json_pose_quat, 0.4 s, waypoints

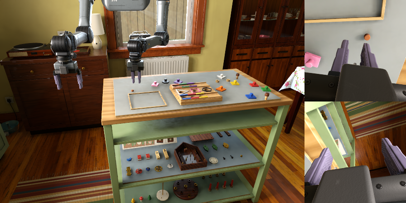R 597 -277 146, 0 0 -100, 0 -100 0, 94. L 392 51 83, 0 1 -100, -11 -99 -1, 26. Base. Camera 1576 74 542, -89 5 -45, 6 100 -1
{"right": {"position": [0.597, -0.277, 0.146], "rotation": [0.000, 1.000, 0.000, 0.000], "gripper": 0.094}, "left": {"position": [0.392, 0.051, 0.083], "rotation": [0.004, -0.999, 0.054, 0.000], "gripper": 0.026}, "base": [0.000, 0.000, 0.000]}

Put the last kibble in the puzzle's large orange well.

{"right": {"position": [0.596, -0.277, 0.146]}, "left": {"position": [0.391, 0.023, 0.069], "rotation": [0.000, -0.998, 0.066, -0.001]}}
